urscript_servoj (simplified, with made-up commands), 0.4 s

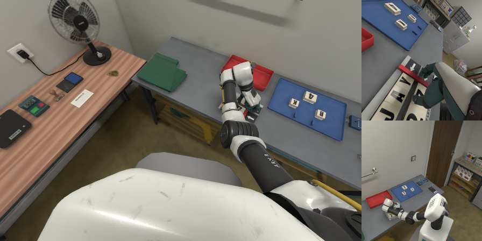R joints 42 -6 48 -35 -104 116, 532 -266 48, 2 5 -100, -42 -90 -5, 58, tips 15 13 124, 24 85 126, 6 88 126, -10 40 66, -22 39 59. Torso joints 361. Base. Head 10 62. Camera 68 12 682, 44 8 -90, 17 -98 0
servoj([0.7249, -0.1073, 0.8336, -0.6061, -1.8130, 2.0241])
rq_move(101)
set_thumb([0.015, 0.013, 0.124])
set_index([0.024, 0.085, 0.126])
set_middle([0.006, 0.088, 0.126])
set_ring([-0.010, 0.040, 0.066])
set_little([-0.022, 0.039, 0.059])
set_torso([0.361])
set_base([0.000, 0.000, 0.0000])
set_head([0.1752, 1.0805])

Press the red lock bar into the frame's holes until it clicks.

servoj([0.7335, -0.0965, 1.0554, -0.6340, -1.9951, 1.8809])
rq_move(103)
set_thumb([0.015, 0.011, 0.124])
set_index([0.024, 0.083, 0.126])
set_middle([0.006, 0.083, 0.125])
set_little([-0.021, 0.039, 0.058])
set_base([0.000, 0.000, -0.0011])
